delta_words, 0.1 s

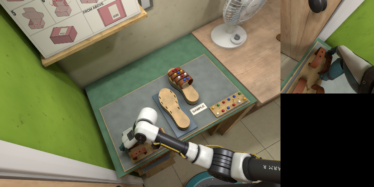R -172 843 176, 0 100 0, -90 0 -45, 80, tips 15 2 125, 23 98 127, 6 95 125, -10 42 56, -22 42 51. Base. Camera 896, -15 87 47, 99 17 0

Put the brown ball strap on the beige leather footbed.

R up 34 away 1 close 15t500510500i500500500m500492500r500501500l500500500 B500500500
